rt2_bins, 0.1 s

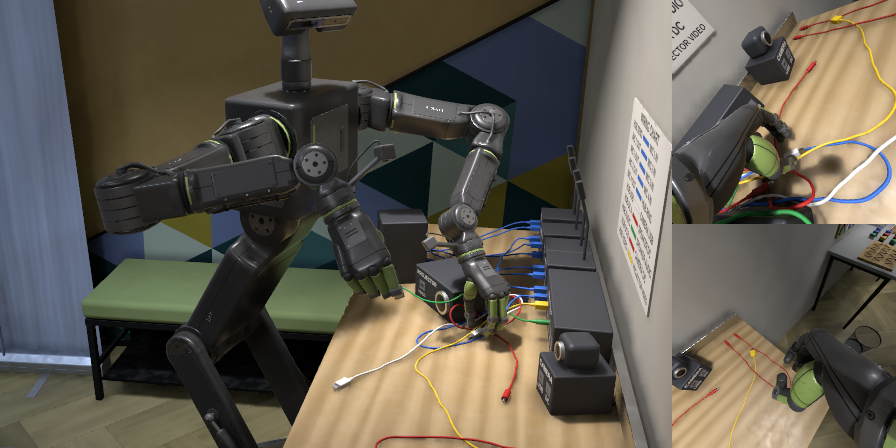R 424 -393 289, 28 47 -84, 60 -77 -22, 8, tips 18 31 106, 18 64 108, 6 44 74, -10 40 66, -21 39 60. L 441 17 34, -2 -10 -99, -92 40 -2, 28, tips 15 -25 125, 23 -68 126, 7 -69 125, -10 -40 66, -22 -39 60. Base. Camera 846 -1393 794, -44 83 -35, 89 46 0

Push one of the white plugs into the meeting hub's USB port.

0 128 128 128 128 128 128 234 128 128 128 128 128 128 128 128 128 128 128 128 128 128 128 131 126 127 128 128 132 179 128 128 128 128 128 128 128 128 128 128 128 128 128 128 128 128 128 128
